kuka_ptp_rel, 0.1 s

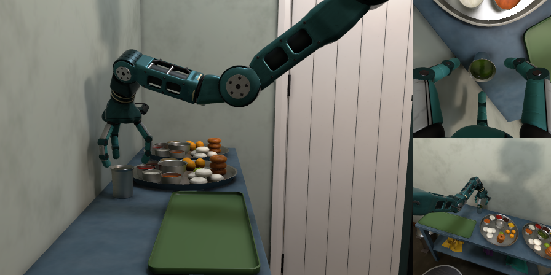R joints 6 45 62 -30 -80 -132, 641 -115 103, 0 0 -100, -55 83 0, 95, tips 0 -55 152, 48 28 153, -49 28 152. Torso joints 656. Base. Camera 343 953 323, 8 -99 -15, -100 -8 1

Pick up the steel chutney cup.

PTP_REL {A1 0.01, A2 -0.19, A3 -0.71, A4 -0.08, A5 0.78, A6 0.45}
GRIP(76.7)
SET_index({index_x -2.3, index_y -0.9, index_z 0.0})
SET_middle({middle_x 2.5, middle_y -2.0, middle_z 0.0})
